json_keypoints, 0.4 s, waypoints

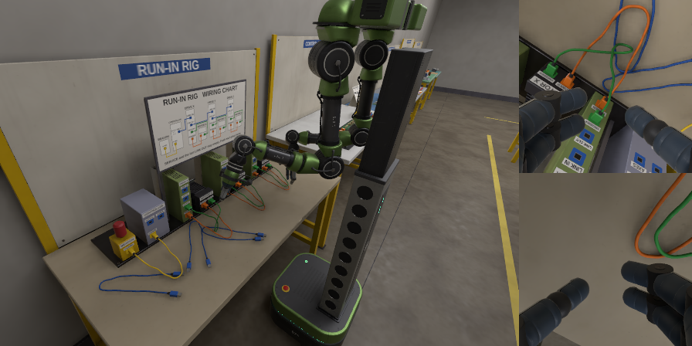R 297 -34 108, 4 -7 -100, 71 -70 8, 25, tips 0 -22 146, 12 21 146, -12 21 147. L 345 449 243, 41 -9 -91, -41 87 -27, 30, tips 0 24 145, 12 -23 146, -12 -23 147. Base. Camera -266 1067 843, 50 -71 -50, -80 -60 5
{"right": {"points": [292.1, -25.6, 227.4, 281.1, -18.0, 106.1, 313.2, -49.4, 109.5], "thumb": [0.0, -21.5, 145.6], "index": [11.5, 20.6, 146.3], "middle": [-11.5, 20.7, 146.9]}, "left": {"points": [295.5, 459.4, 351.8, 334.7, 471.0, 236.3, 355.0, 427.5, 249.6], "thumb": [0.0, 24.0, 145.1], "index": [11.5, -22.7, 146.3], "middle": [-11.5, -23.1, 146.6]}, "base": [0.0, 0.0, 0.000]}

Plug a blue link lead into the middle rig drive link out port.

{"right": {"points": [322.2, 53.9, 231.8, 299.6, 67.6, 112.6, 319.3, 27.3, 112.7], "thumb": [0.0, -21.7, 145.7], "index": [11.5, 20.3, 146.4], "middle": [-11.5, 20.6, 147.0]}, "left": {"points": [295.4, 460.3, 352.5, 334.7, 471.7, 237.0, 355.0, 428.6, 250.2], "thumb": [0.0, 23.3, 145.1], "index": [11.5, -23.0, 146.3], "middle": [-11.5, -22.5, 146.5]}, "base": [0.3, 0.0, 0.000]}
